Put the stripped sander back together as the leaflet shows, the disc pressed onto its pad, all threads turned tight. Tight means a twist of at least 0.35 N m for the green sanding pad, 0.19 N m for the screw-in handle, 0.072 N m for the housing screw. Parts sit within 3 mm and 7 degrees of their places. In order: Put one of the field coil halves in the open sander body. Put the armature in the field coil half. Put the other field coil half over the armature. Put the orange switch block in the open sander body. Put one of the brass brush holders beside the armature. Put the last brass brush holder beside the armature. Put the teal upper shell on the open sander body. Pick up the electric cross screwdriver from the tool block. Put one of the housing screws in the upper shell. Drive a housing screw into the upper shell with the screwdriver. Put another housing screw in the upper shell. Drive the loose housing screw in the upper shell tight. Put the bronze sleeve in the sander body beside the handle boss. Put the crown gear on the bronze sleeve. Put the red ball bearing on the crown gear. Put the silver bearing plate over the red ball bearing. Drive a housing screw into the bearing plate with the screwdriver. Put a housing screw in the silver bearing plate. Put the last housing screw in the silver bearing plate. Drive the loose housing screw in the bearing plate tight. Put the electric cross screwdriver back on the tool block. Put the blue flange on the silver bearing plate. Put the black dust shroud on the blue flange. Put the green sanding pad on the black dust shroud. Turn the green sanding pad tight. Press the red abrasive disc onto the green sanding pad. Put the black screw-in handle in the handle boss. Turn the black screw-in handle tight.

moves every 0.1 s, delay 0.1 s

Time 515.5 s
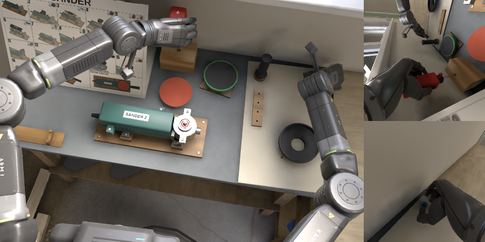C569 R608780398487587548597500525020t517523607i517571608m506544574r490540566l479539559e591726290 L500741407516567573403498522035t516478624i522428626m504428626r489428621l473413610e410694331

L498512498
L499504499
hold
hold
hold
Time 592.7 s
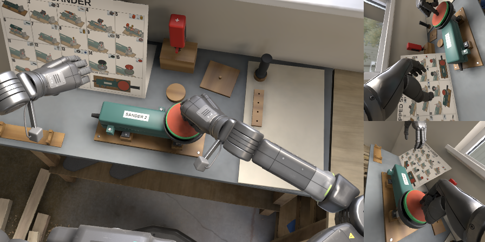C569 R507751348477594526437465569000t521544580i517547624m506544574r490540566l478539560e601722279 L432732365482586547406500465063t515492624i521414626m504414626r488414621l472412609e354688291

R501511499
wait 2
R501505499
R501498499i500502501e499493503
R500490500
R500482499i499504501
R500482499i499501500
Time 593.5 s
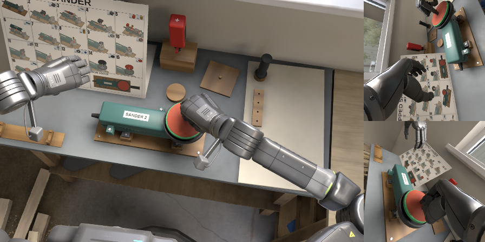C569 R507750348478594524436467570000t521544580i518548624m506544574r490540566l478539560e601720280 L432732365482587547406500465063t515492624i521414626m504414626r488414621l472412609e354688291

R501488498
R501494499
Ri500502501
Ri500502501
hold
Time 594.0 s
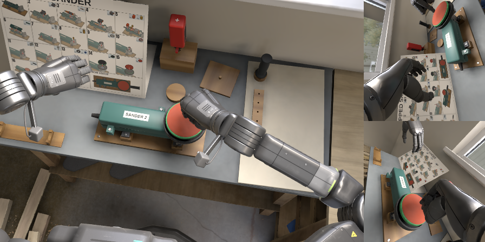C569 R507745348478595524436467570000t521544580i517546624m506544574r490540566l478539560e601717280 L432732365482586547406500465063t515492624i521414626m504414626r488414621l472412609e354688291

hold
Rt500501508i499509503m500500504
Rt498492529i500528505m499504522
Rt496468542i501546502m499527543
Rt495449534i504544499m500552545l501500500
Rt496454516i505533496m501556528
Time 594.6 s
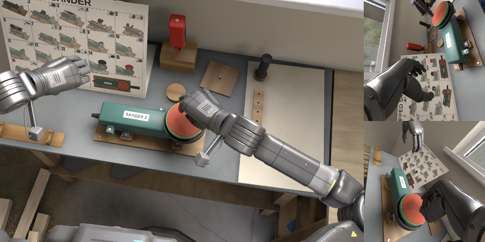C569 R507745348478595524436467570025t518528617i518580629m505556608r490540566l478539560e601717280 L432732365482586547406500465063t515492624i521414626m504414626r488414621l472412609e354688291

Rt498471501i504519496m501535508
Rt499488498i503509498m501518500
Ri502503499
hold
hold
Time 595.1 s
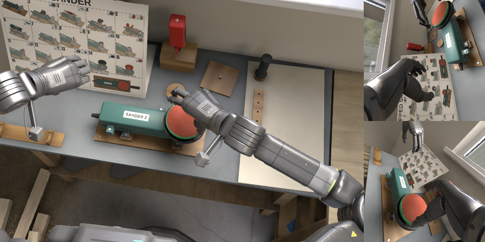C569 R507745348478595524436467570096t515488623i523605624m506605626r490540566l478539560e601717280 L432732365482586547406500465063t515492624i521414626m504414626r488414621l472412609e354688291

hold
hold
R503491502500503500500t500509501i500492501m500495499
R508484506499505500500t500515501i500487501m500490499
R517488513497510499500t500516501i500486501m500489500
R525496520495515499500t500513500i500488500m500487500
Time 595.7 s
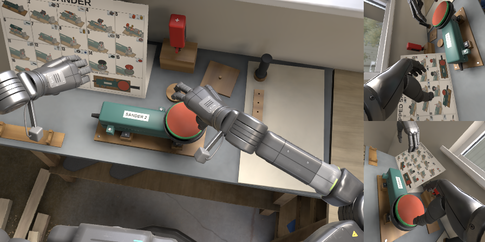C569 R509741350479595524440468573084t515499624i524595625m506599625r490540566l479539560e601716280 L432732365482586547406500465063t515492624i521414626m504414626r488414621l472412609e354688291

R529501524495518500500t500513500i500488500m500487500
R530502525495519500500t500513500i500489500m500488500
R530502524495519499500t500507500i500490500m500488500
R529501524495518499500t500504500i500495500m500495500e496494506
R528502524495518499500t500502500i500497500m500495500e495494507
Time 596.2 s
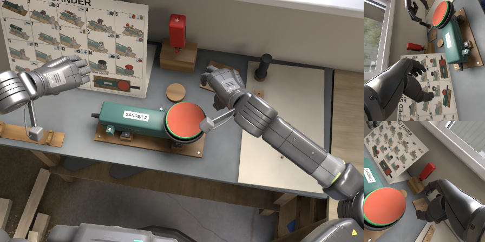C569 R524742363487597520467477592049t515515624i523578626m506581625r490540566l479539560e600714282 L432732365482586547406500465063t515492624i521414626m504414626r488414621l472412609e354688291

R529502525495518499500i500498500m500499500e494495508
R529502524496518499500t501512498i500493499m500493499r500500498l500501498
R530502524496519499500t500501500i500499500m500499500r501500500l501500500
R530502524495519499500i500501500m500499500
R529502524495518499500r500500501
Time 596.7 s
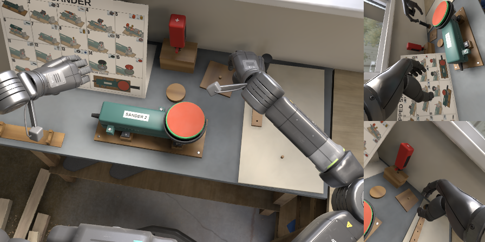C569 R540744376494599514499486599038t515522624i523574625m506576625r490540566l479539559e596712286 L432732365482586547406500465063t515492624i521414626m504414626r488414621l472412609e354687291

R529502524495518499500i500502500
R529502524495518499500
R529501525495518499500t500499500
R529502525496518499500
R529503524496518499500e479493518
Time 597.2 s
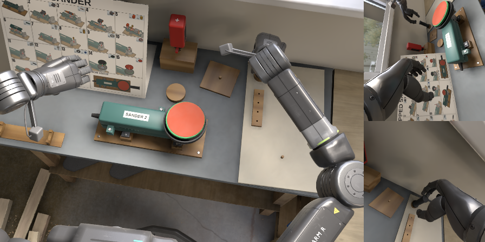C569 R555745389498600505531496595044t515518624i524576625m506577625r490540566l479539560e589710294 L432732365482586547406500465063t515492624i521414626m504414626r488414621l472412609e354687291

R527505521496516499500
R517507513498510499500
R507511505499504499500
R501508499
hold
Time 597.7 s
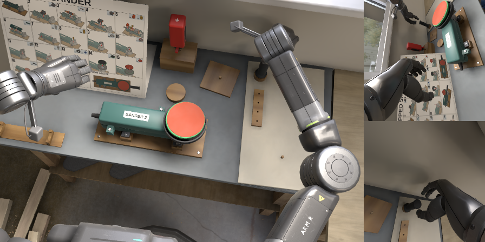C569 R565750397500600499549501587044t515517624i524576625m506577625r490540566l479539560e580710301 L432732365482587547406500465063t515492624i521414626m504414626r488414621l472412609e354688291

hold
hold
hold
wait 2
R501507500
R501515500
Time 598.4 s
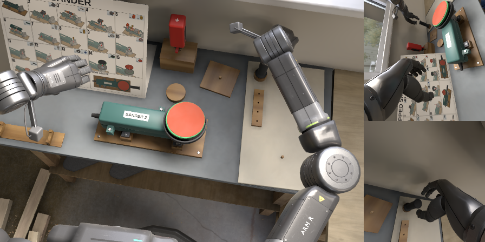C569 R564750397500600500549500587044t515517624i524576625m506577625r490540566l479539560e581710301 L432732365482587547406500465063t515492624i521414626m504414626r488414621l472412609e354688291

R500522500
R500523499
R500520499
R500514499
R500506499
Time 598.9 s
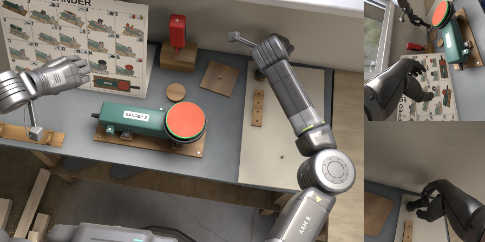C569 R564762397500600500549500587044t515517624i524576625m506577625r490540566l479539560e580716301 L432732365482587547406500465063t515492624i521414626m504414626r488414621l472412609e354688291

R500502498
hold
R501499499
Rt500503500i500497500m500498500
Rt500508500i500492500m500492500
Rt500512500i500488500m500489500
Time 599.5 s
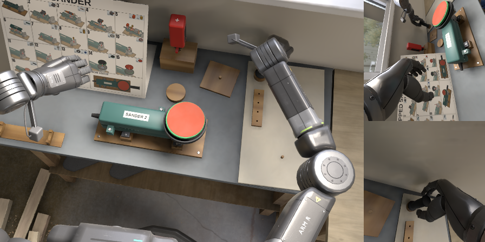C569 R565763397500600500549500587044t515518624i524576625m506576625r490540566l479539560e580716301 L432732365482586547406500465063t515492624i521414626m504414626r488414621l472412609e354688291

Rt500511500i500488500m500489500
Rt500510500i500489500m500489500
Rt501500500i500497500m500496500
Rt501506498i499496499m500499499
Rt502521493i498491496m500494496r500500497l500500498
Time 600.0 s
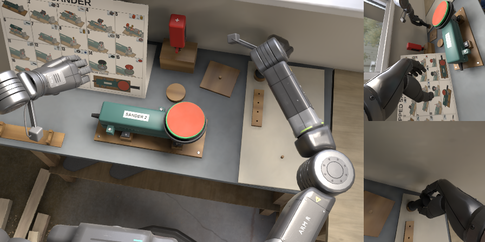C569 R564762397500600500549500587022t515526625i524563626m506563626r490540566l479539560e580716301 L432732365482586547406500465063t515492624i521414626m504414626r488414621l472412609e354688291

Rt503533487i498485494m499488494l500500497
Rt504534485i498483493m499485493r500500497
Ri497482493m499484493r500500497l501500497
Rr500500497
Rt505532486r500500497l501501498
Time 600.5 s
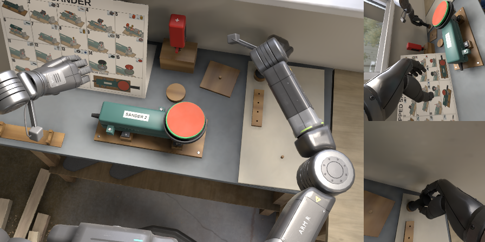C569 R564763397500600500549500587018t514531624i525563625m506564625r490540563l479539557e580716301 L432732365482587547406500465063t515492624i521414626m504414626r488414621l472412609e354688291

Ri497481493r500500497l500500498
hold
Rr500501497l500500498
hold
Rt504525491i496485495m500487495l500501498
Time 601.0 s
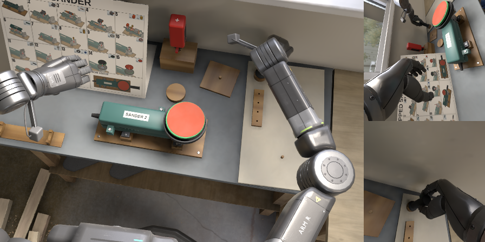C569 R564763397500600500549500587018t514531624i525563625m506563625r490540558l479539553e580716301 L432732365482586547406500465063t515492624i521414626m504414626r488414621l472412609e354688291

Rt504523492i497486495m500489495r500501498
R500497499l500501499
R500490499t503523492m500489495r499501499l500501499
R500483498500501501500
R499483492499503506500e505491497
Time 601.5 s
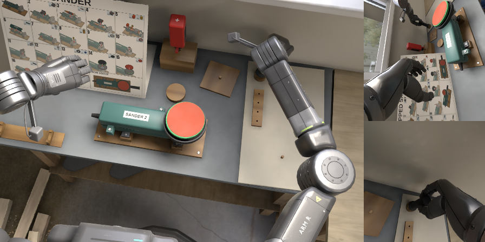C569 R564760397500600500549500587018t515530624i525563625m506563625r490541556l478541551e580715301 L432732365482587547406500465063t515492624i521414626m504414626r488414621l472412609e354688291

R498489485497505511500t503526490m499488495r500502500l500501500
R497496480496507515500t504529489i496484495m499487495
R496503479495507517500t504532487i496482494m499485494
R496506478495507518500t505533486i496481493m500484493
R496506478495508518500
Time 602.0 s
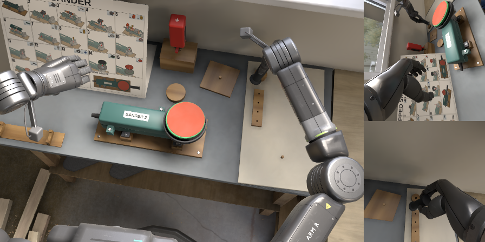C569 R562758389477597495556518581018t515530624i524563626m506563625r490543556l478542551e585715297 L432732365483586547406500465063t515492624i521414626m504414626r488414621l472412609e354688291

R496506477495508517500
R496506477494508517500
R496507477494508518500
R496507478495507518500
R496507478495507518500e514509481
